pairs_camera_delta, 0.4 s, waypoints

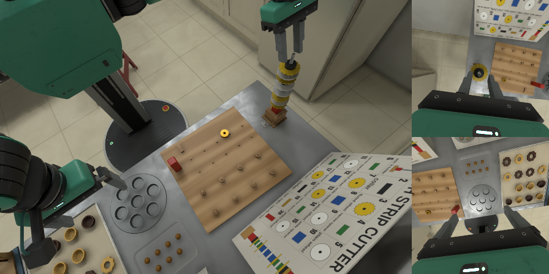R -221 131 427, 12 43 90, -81 56 -16, 110. L 201 -203 511, 31 65 69, -83 54 -14, 36. Camera 1457, -13 -43 -90

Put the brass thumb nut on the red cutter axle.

R: position x=-1 y=+0 z=+0 | L: position x=-78 y=+21 z=-6 rotation rx=+2.9 ry=-6.1 rz=-4.4 grip=+3
